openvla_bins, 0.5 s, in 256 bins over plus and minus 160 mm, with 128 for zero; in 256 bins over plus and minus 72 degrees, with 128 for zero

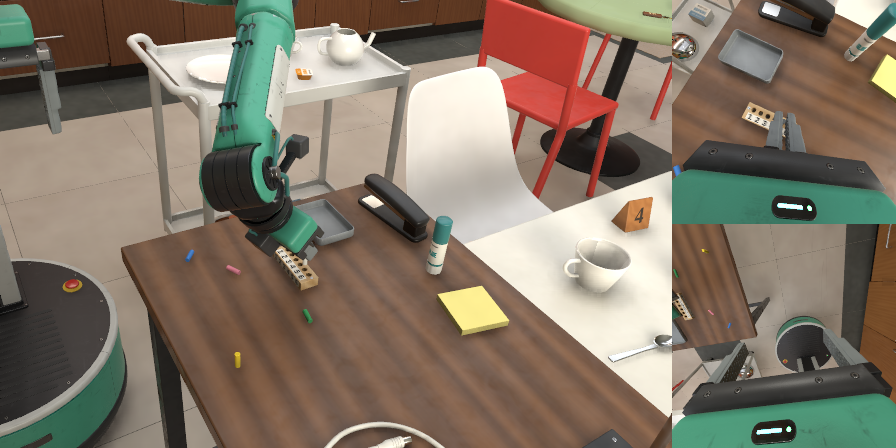R -362 -99 646, -9 81 58, -85 25 -47, 110. L -45 36 889, 32 43 84, 73 46 -51, 5. Camera 1386, 8 -81 -58

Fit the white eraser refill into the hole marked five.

128 128 128 128 128 128 255 128 131 130 128 129 128 0
